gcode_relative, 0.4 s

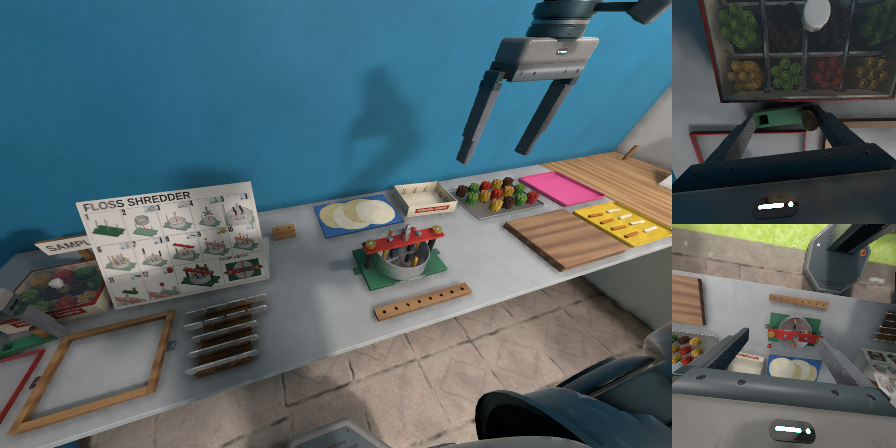R 442 -426 419, 0 0 -100, 0 100 0, 128. L 559 643 14, 0 0 -100, 13 -99 0, 104. Base. Camera 135 -23 597, 72 -21 -67, -28 -96 0

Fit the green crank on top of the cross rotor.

T2 G91 G1 X-0.5 Y0.1 Z53.2 A0.0 B0.0 C0.0 S94.2
